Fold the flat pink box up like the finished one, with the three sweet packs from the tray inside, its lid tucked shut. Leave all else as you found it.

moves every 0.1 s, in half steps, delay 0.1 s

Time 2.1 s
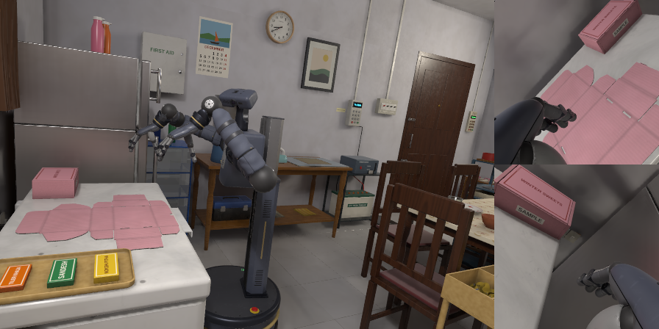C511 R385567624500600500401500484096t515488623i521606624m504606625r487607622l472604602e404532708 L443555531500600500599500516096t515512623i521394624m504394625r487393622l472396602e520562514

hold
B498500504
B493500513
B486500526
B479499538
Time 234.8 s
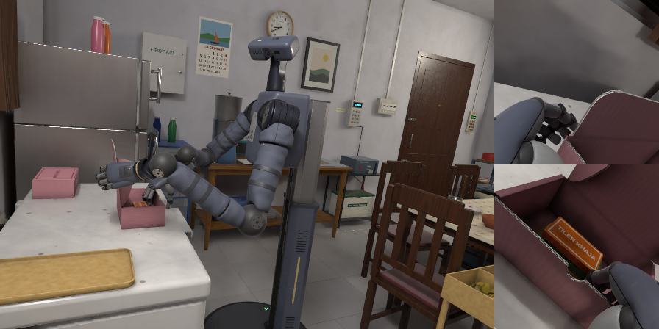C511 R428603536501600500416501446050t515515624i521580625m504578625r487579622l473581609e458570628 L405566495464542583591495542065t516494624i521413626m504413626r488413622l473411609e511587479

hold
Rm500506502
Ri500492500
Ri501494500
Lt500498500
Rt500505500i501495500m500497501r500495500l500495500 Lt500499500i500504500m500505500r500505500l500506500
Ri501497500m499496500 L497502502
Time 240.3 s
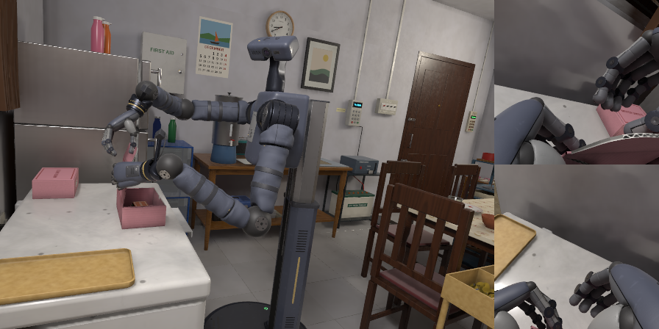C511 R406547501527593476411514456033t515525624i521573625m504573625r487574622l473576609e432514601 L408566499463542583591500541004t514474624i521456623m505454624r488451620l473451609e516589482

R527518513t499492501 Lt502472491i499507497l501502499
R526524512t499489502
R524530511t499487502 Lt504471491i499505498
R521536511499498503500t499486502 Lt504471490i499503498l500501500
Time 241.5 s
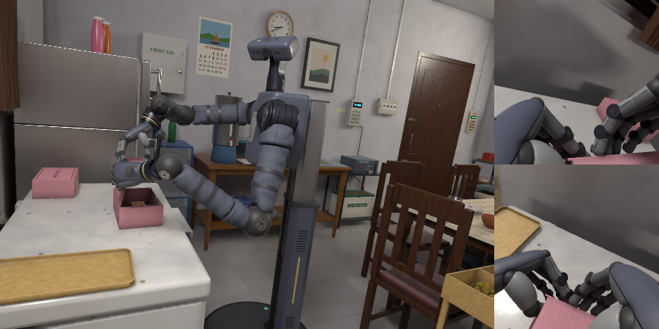C511 R414556505522594474411509456039t516519624i521572625m504574625r487575622l473572609e432521609 L407566499462542583591501541004t513475624i520458623m504455624r488450620l472450609e516588482

R498510504502500499500t500514497i500494499m500496499r500498499l500501500 L502502496501498497500t502490499i500501500m501504498l500501500
R497514507t499496501i500502500m500501500r500501500l500504500 L506504494502498496500t500501500i500499500m500499500r500499500l500499500
R494516509502500496500t498484503i500508501m499504501r500503500l500507500 L509506492503496493500t500501499i500498501m500498500r500498500l500498500
R492516510t496482503i500509501m499505501r500504500e500502507 L510508489t500502499i500496501m500496500r500496500l498496500
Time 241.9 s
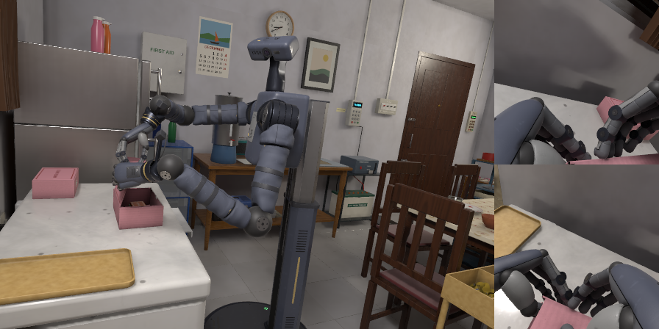C511 R414557505523594474411510455024t519532622i521569625m504572625r487574621l473574609e432521609 L408566499463542583591499542008t513478625i520457623m504454624r488450620l473449610e516589482

R493516507t495484501m500503500e500502507 L508510490502498496500t500501499i500495501m500495500r500495500l499497500
R493514507502500499500t495488501i500502500e499500503 L507508493502498496500t501504500i500481502m499482502r500491500l499482500
R494510506t495492500e500504504 L510506496501498494500t502511500i500473503m500479502r500480501l500477500
R496506505t495496500e500504504 L510506496501498494500t503520499i501465501m500472501r500477502l500474500
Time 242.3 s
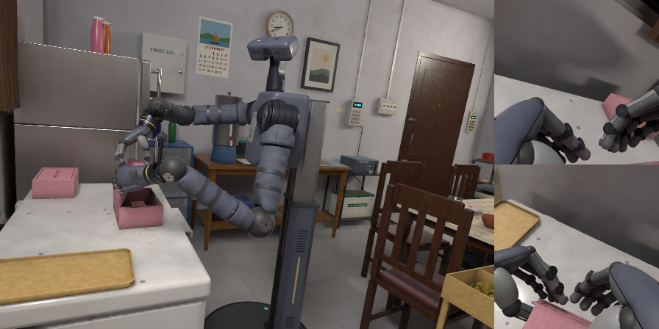C511 R413559507525594475411512456048t517513625i521577625m504576625r487577621l473578609e432521610 L411568497462542583590495543025t513484624i520446626m504442625r488442620l471437610e519589482

Rt495500500 L510508496502498496500t503520499i500479500m500482500r500482502l499482500
Rt496502500 L511508495502498496500t503514498i500486499m500486499r499487500l501489499
Rt497504500 L515506490t504507499i500494499r499492500
Rt497506500 L518504484t503501500m500496500
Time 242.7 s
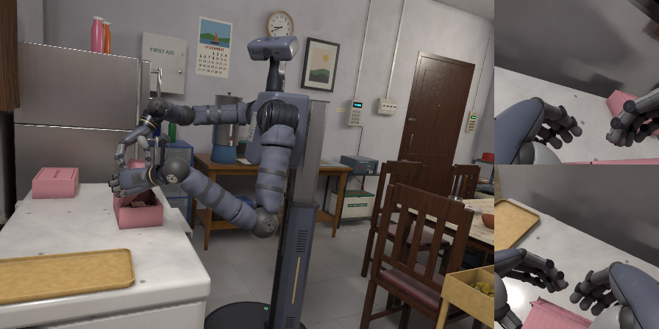C511 R414559507525594475411512456051t514510625i521577625m504576625r487577621l473578609e432521610 L413570496462542583589492545073t516506623i520418626m504417625r488418622l472414610e521589482

Rt497507499 L521504480t500494501r500498500
Rt498508499 L522504479t497492501
R496508500t498508499 L524504471499500498500t497493501
R496510500t498508499 L524504459495502496500t498494501
